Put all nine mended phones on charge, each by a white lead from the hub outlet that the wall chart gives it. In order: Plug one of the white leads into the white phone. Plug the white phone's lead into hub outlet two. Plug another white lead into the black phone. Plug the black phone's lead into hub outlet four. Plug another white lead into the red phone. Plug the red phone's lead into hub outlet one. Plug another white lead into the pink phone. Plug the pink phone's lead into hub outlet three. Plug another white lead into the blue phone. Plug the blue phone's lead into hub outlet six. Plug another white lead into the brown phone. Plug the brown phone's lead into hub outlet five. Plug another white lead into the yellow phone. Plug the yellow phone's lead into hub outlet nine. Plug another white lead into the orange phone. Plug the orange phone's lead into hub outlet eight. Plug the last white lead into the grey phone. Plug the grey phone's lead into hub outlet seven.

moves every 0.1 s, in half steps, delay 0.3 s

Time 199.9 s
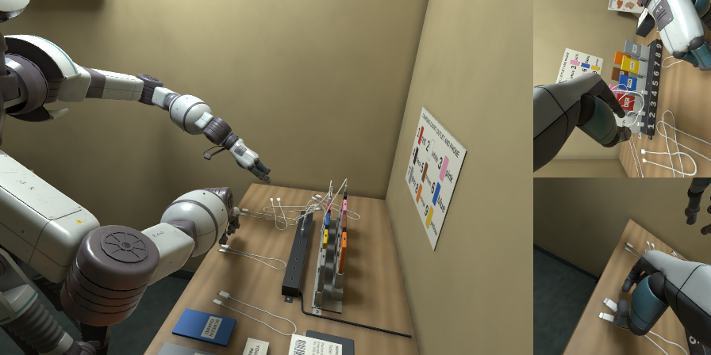C526 R467670477500600500531500595008t524538633i526579635m508554593e440590342 L500629517561577521450517585010t521464653i523420655m509445593e371563598

R488526502
R498524498
R510514497500500500500
R515506494
R517500491
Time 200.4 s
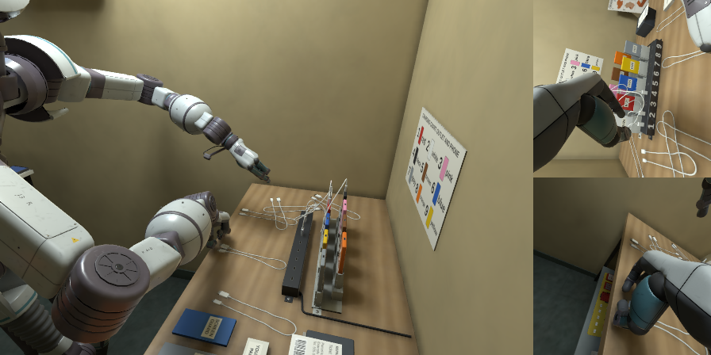C526 R459677478500600500541500591008t524538633i526579635m508554593e436598342 L500629517561577521450517585010t521464653i523420655m509445593e371563598

R517500491
R517502491
R515502494
R512502496
R506502497
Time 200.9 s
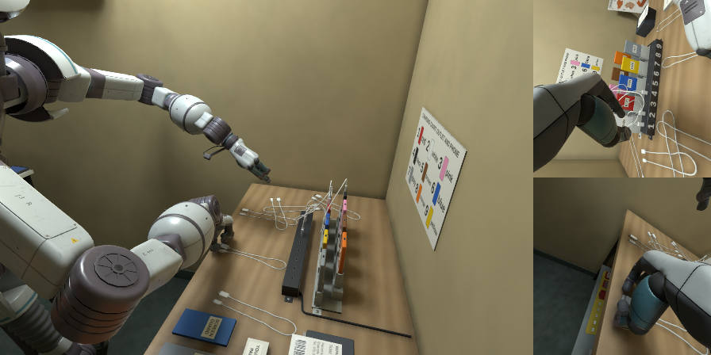C526 R464678476500600500541500591008t524538633i526579635m508554593e437596342 L500629517561576521450517585010t521464653i523420655m509445593e371563598

hold
hold
hold
R500502500t500499500
R500504500
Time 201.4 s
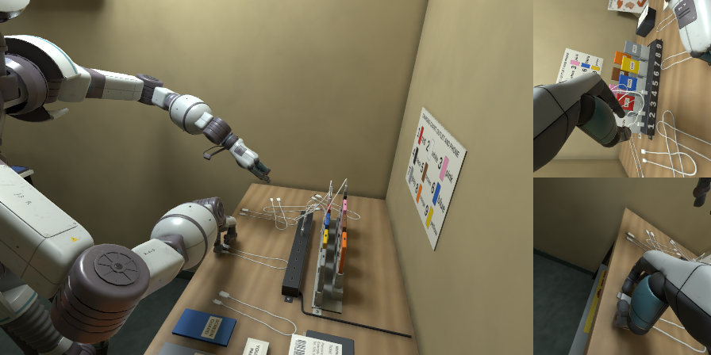C526 R466678476500600500541500591008t524538633i526579635m508554593e437596342 L500629517561576521450517585010t521464653i523420655m509445593e371563598

hold
R502504500
hold
R500504498
R500504498
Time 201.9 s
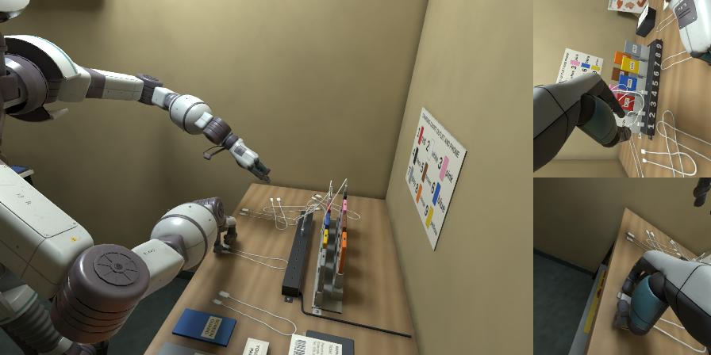C526 R466678476500600501541499591008t524538633i526578635m508554593e437596342 L500629517561576521450517585010t521464653i523420655m509445593e371563598

Ri500501501
hold
Rt500502500i500499501
Rt500505500i500496501
hold
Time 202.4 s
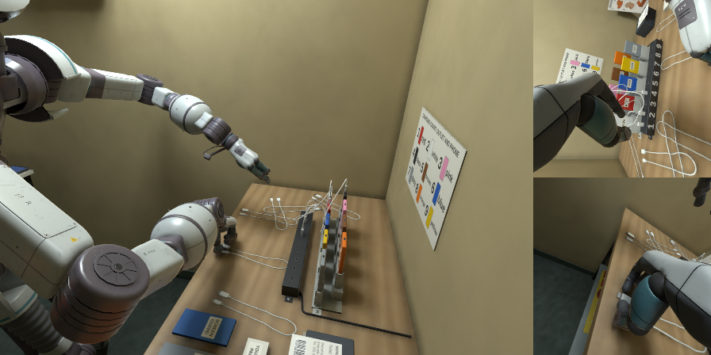C526 R466678476500600501541499591008t524538633i526578635m508554593e437596342 L500629517561576521450517585010t521464653i523420655m509445593e371563598

Rt500504500i500495500
Rt500498500i500499500
Rt500501499i500498499m500500499
Rt501504497i501496498m500499496
Rt501507497i501494498
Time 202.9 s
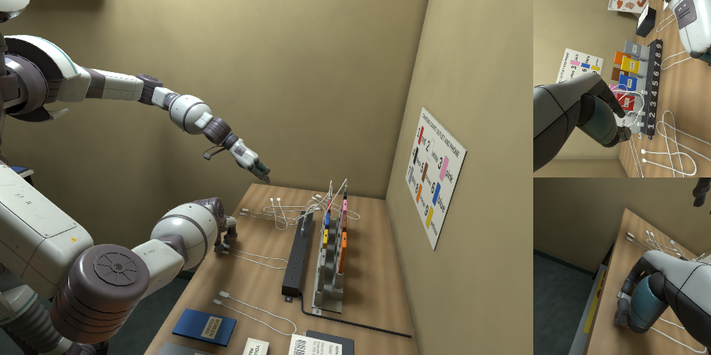C526 R466678476500600501541499591002t524542634i527574635m508554593e437596342 L500629517561576521450517585010t521464653i523420655m509445593e371563598

Ri501495498m500500496
R500500500t501507498i501494498m500500496
R500496500m500500496
R500486500i501493498m500500496
R500474500m500500496
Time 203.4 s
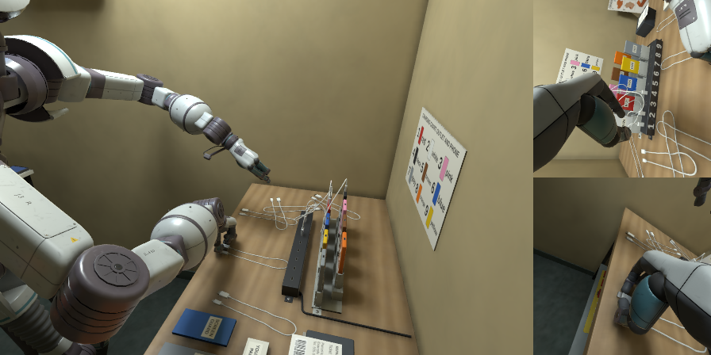C526 R466679476500600501541499591001t524542632i527574634m508554588e437596342 L500629517561576521450517585010t521464653i523420655m509445593e371563598

R502456500502504502500e507478491
R504442497503510506500t501507497m500500496e508474487 L500500500
R509426495506520511500e503478481
R511418492511530517500e498484474
R517406491515536522500i501493496m500502499
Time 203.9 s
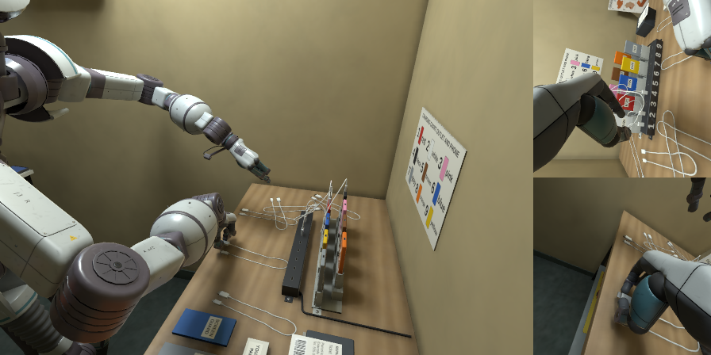C526 R466671475499600502543499590001t524542633i527573635m508554582e438592339 L500629517561576521450517585010t521464653i523420655m509445593e371562598

R520404487520540525500
R522404485524540527500
R522408483528540528500
R522408483534536527500e473496453
R522412483538534525500e469500452
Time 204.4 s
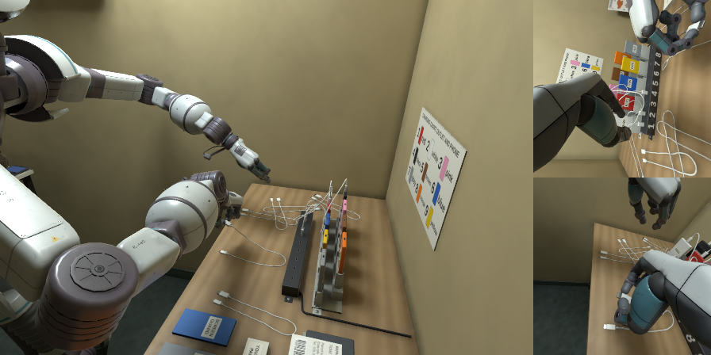C526 R469646473483597518569498573002t524542633i527573635m508556579e435589330 L500629517561576521450517585010t521464653i523420655m509445593e371563598

R522414483540534523500e463510455
R520420483542532522500e457518458
R518422483543530520500e452526463
R516426484547530515500e449536467
R514430486548530513500e444548476
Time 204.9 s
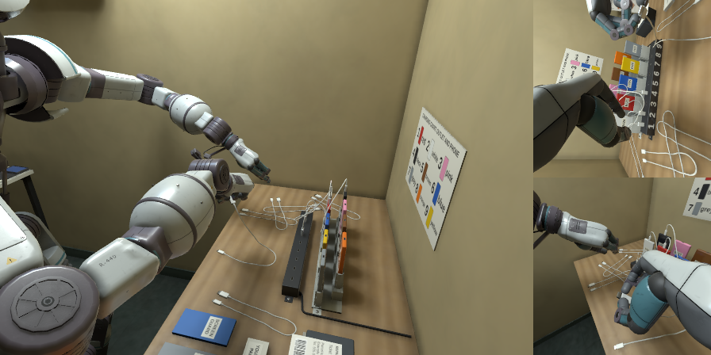C526 R475621470473579556589498545002t524542633i527573635m508556579e426590318 L500629517561577521450517585010t521464653i523420655m509445593e371563598

R512432488548530513500
R513432490550528509500
R507438493551528505500
R507436495549528503500
R507434495547526503500
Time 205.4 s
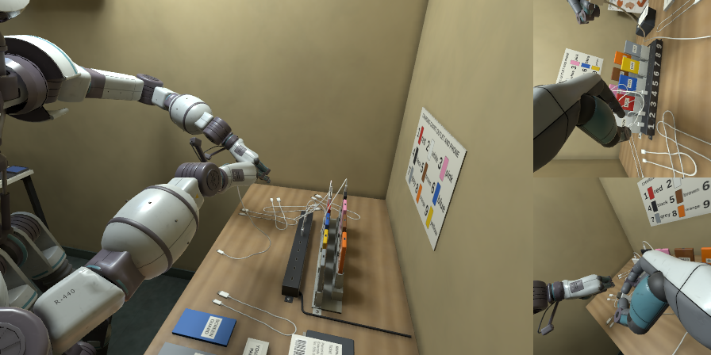C526 R480598467484544589598499518002t524542633i527573635m508556579e412603313 L500629517561576521450517585010t521464653i523420655m509445593e371562598

R508432497539520502500
R508434497529516502500
R506434499516510500500
R504442501508504499500e514506526 L498502498
R504446501504502499500e524492513 L489504494500504500500
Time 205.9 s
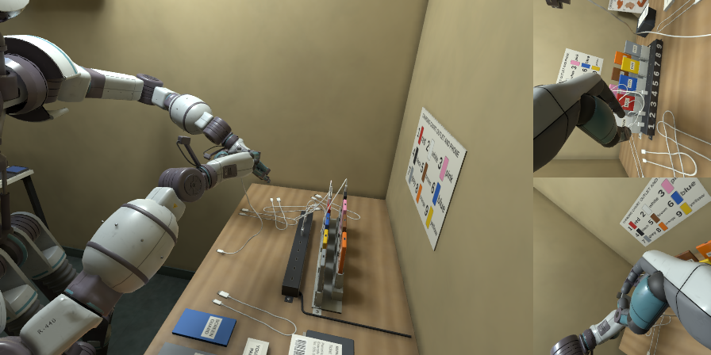C526 R482578465503506600600500497002t524542633i527573635m508556579e396627328 L500629517561576521450517585010t521464653i523420655m509445593e371562598

R502458500 L478508485500510500500
R498462500 L455516470500520500500
R498462500 L435520457500528500500
R500462500 L418526447500536500500
R500462500 L410530440500540500500
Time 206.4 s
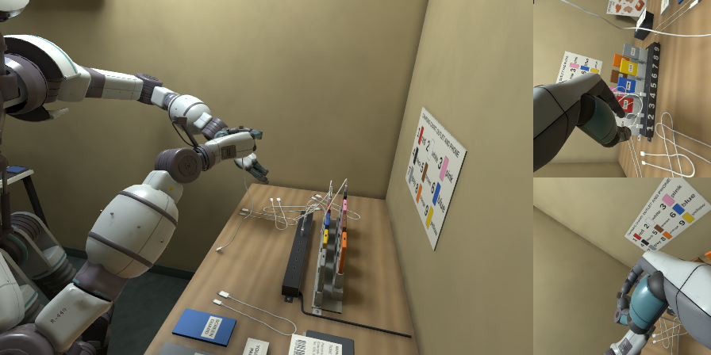C526 R484563465507500600600500493002t524542633i527573635m508556579e401626332 L497630514562576518455516588010t521464653i523420655m509445593e369561599

R500464500 L416534437498538500500e513454504
R500468500 L428538438498536502500e534452497
R502476500 L454546434500530502500e550480485
R502486500 L482556430500520502500e561516475
R502498500 L506562428499512504500e560548467
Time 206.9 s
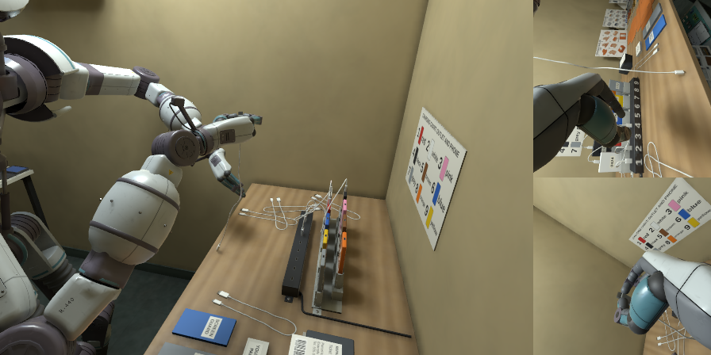C526 R483553465507500600600500493002t524542633i527573635m508556579e407623333 L475638498565576496486517598010t521464653i523420655m509445593e368553601

R502510500 L521560436e549566465
R500508500 L524540454e532554471
R500512500 L514528472e517538481
L506510489500500498500e507520491
Le500506498
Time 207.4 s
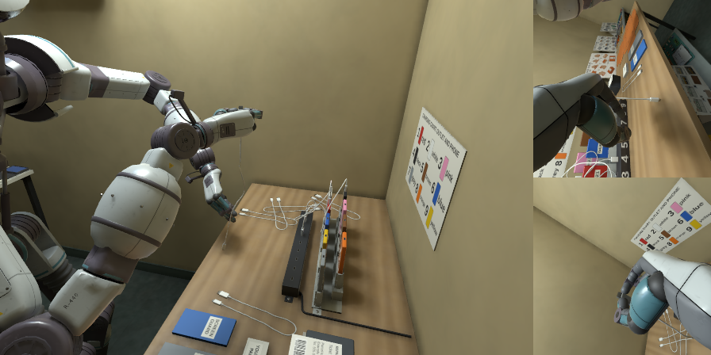C526 R484551465507500600600500493002t524542633i527573635m508556579e407623333 L474653480563577487499517599010t521464653i523420655m509445593e382565593

hold
hold
R500502500
hold
hold
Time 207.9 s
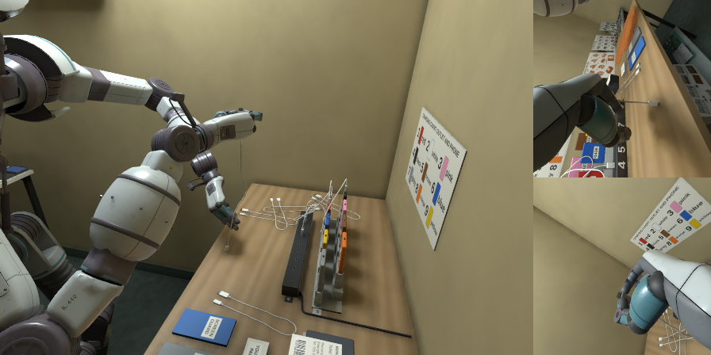C526 R483552465507500600600500493002t524542633i527573635m508556579e407623333 L475655478563576487499517599010t521464653i523420655m509445593e382567592

hold
hold
hold
hold
hold
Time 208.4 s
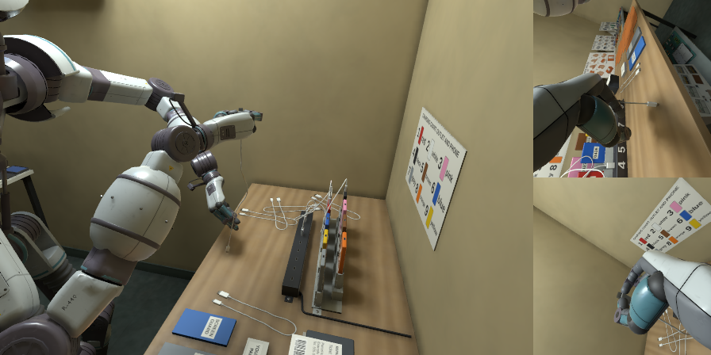C526 R483552465507500600600500493002t524542633i527573635m508556579e407623333 L475655478563576487499517599010t521464653i523420655m509445593e382567592

L487508496503498506500
L473518492504494514500
L457530484505492521500
L448542477508490525500
L460546463507492521500
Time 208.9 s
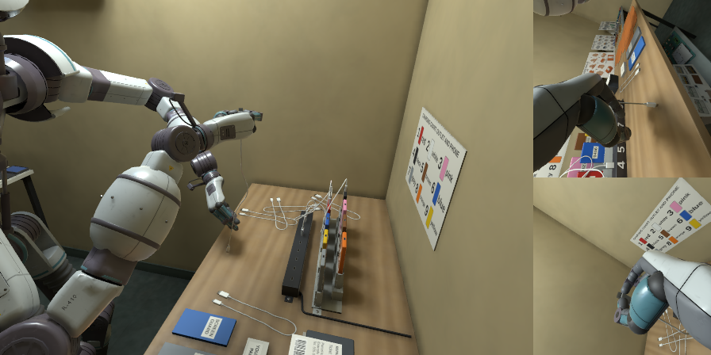C526 R483552465507500600600500493002t524542633i527573635m508556579e407623333 L473656477561578489498516599010t521464653i523420655m509445593e382569592

L482548456504496512500
L504540459
L518532471500500502500
L524520484
L525514494
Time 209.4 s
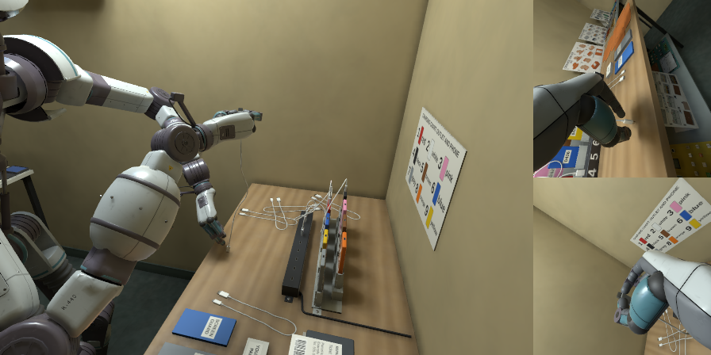C526 R483552465507500600600500493002t524542633i527573635m508556579e407623333 L464668469548588496489510599010t521464653i523420655m509445593e385580586

L518510497
L510506499
L506504501
hold
hold
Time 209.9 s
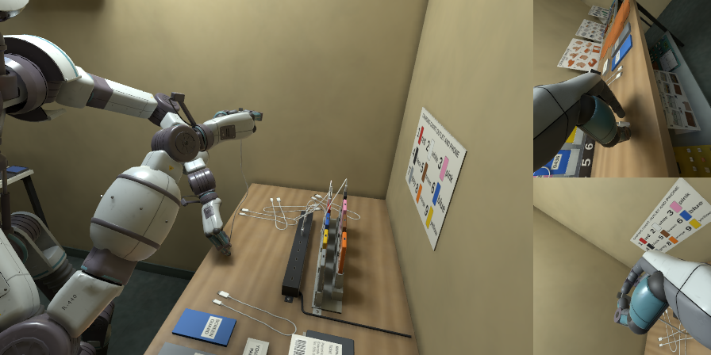C526 R483552465507500600600500493002t524542633i527573635m508556579e407623333 L470673465547588496489510599010t521464653i523420655m509445593e390582582

hold
L502496500501504508500t500497500i500504500e530466498
L504494501504506514500t500495500i500505500
L507494503503504510500i501505500
Lt500496500i501505500
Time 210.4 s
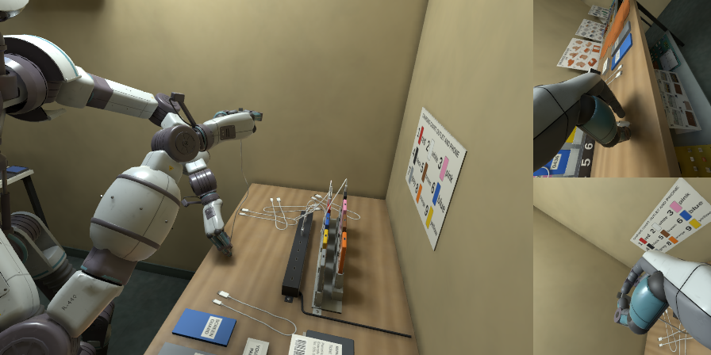C526 R483552465507500600600500493002t524542633i527573635m508556579e407623333 L470674465546589496490510599010t521464653i523420655m509445593e392579582

Lt500496500i501505500
Lt500496500i500505500
L500498500t499496500i500505500
Lt500496500i501505500
Lt500499499i500502499
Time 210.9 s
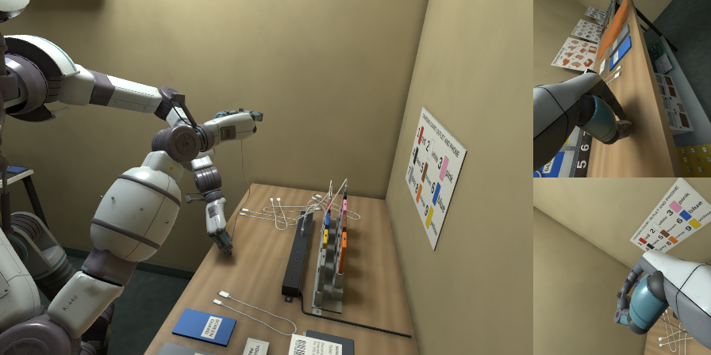C526 R483552465507500600600500493002t524542633i527573635m508556579e407623333 L470673466541591496492508599000t522457653i524429655m509445593e397574581

Lt501495498i501506498m500500498
Lt501491497i501509496m500501496
Lt501490497i502510496
Ri501492496 L500498500t501488497i502511496m500500496
R494494499500504500500 L500486500500496500500t501487496i502512496m500500496
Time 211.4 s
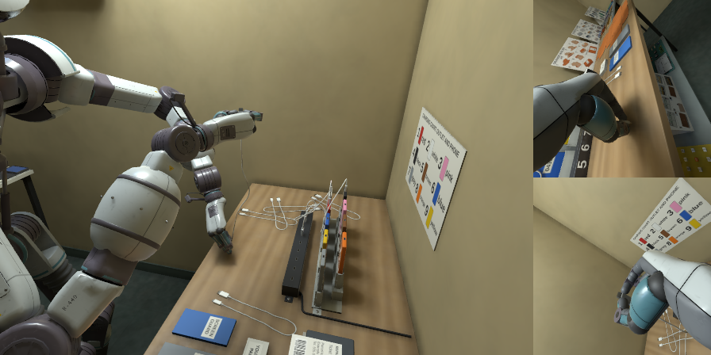C526 R483552465507500600600500493002t524542633i527573635m508556579e407623333 L470673466541591496492508599000t521455653i525432655m509445592e397574581

R486484498500510500500 L500470498500488500500m500500496
R475472498500518500500 L499446496500476498500i502513495m500500496
R469458498500524500500e503528560 L502424498499466496500t502488496m500500496e459534512
R481444497500528500500e520516570 L518406501501458496500
R505436495500528500500e538502577 L536400499501452496500t502487496m500500496
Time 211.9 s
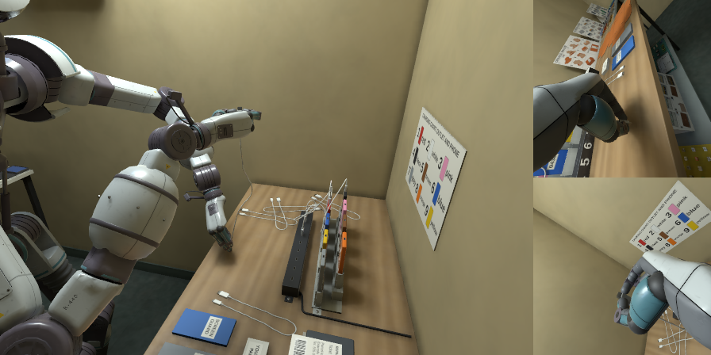C526 R482550464512500599599500488002t524542633i527573635m508556579e406627339 L471668465541591499485508599000t521454653i525432655m509446585e392578583

R542434494500524500500 L561410499501452496500
R570434496498520500500 L579424501501456496500
R589430497498518500500e574450552 L591428501503458495500m500498499
R597430498500516500500e573444546 L595428502503458495500
R597430498500516500500e569442543 L595428502501458496500
